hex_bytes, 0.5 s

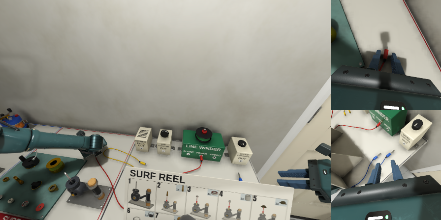R 398 432 224, -49 76 42, 65 0 76, 28. L -396 574 452, -48 76 44, 68 0 73, 30. Base. Camera 590, 0 56 83, 100 0 0

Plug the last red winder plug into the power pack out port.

800800800800800800BDE7F980380180180A7FBFFF800800800
